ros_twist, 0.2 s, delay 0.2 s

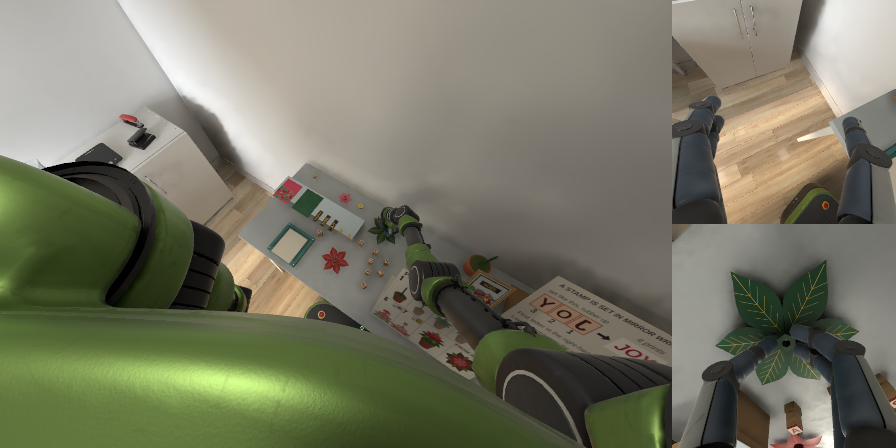R 585 -79 22, -2 -2 -100, -67 -74 3, 14, tips 0 -16 145, 12 15 147, -12 17 147. L 161 689 270, 53 46 -71, 68 -73 3, 126, tips 0 75 145, 12 -74 147, -12 -74 147. Base. Camera 90 20 1013, 41 12 -90, 29 -96 0

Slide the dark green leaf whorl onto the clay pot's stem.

right_twist: {linear: {x: 0.003, y: 0.000, z: 0.096}, angular: {x: 0.00, y: 0.00, z: 0.00}}
right_gripper: {position: 0.000}
right_thumb: {thumb_x: 0.000, thumb_y: 0.022, thumb_z: -0.007}
right_index: {index_x: 0.000, index_y: -0.011, index_z: -0.005}
right_middle: {middle_x: 0.000, middle_y: -0.018, middle_z: -0.006}
left_twist: {linear: {x: 0.000, y: 0.000, z: 0.000}, angular: {x: 0.00, y: 0.00, z: 0.00}}
left_gripper: {position: 0.126}
left_thumb: {thumb_x: 0.000, thumb_y: 0.000, thumb_z: 0.000}
left_index: {index_x: 0.000, index_y: 0.000, index_z: 0.000}
left_middle: {middle_x: 0.000, middle_y: 0.000, middle_z: 0.000}
cmd_vel: {linear: {x: 0.000, y: 0.000}, angular: {z: 0.00}}
